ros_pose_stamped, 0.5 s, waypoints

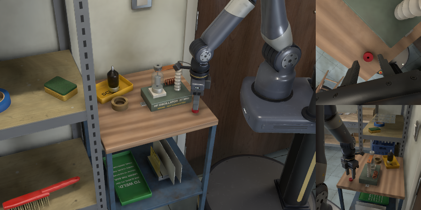R 373 99 45, 0 0 -100, -13 -99 0, 46. Base. Camera 536 1279 954, -1 -79 -62, -100 0 2
pose: {position: {x: 0.3726, y: 0.0992, z: 0.0450}, orientation: {x: -0.998, y: 0.067, z: 0.000, w: 0.002}}
gripper: {position: 0.0460}
base: {forward: 0.0000, left: 0.0000, turn_left: 0.000}

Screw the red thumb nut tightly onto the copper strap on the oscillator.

pose: {position: {x: 0.3731, y: 0.1000, z: 0.0149}, orientation: {x: -0.998, y: 0.067, z: 0.000, w: 0.002}}
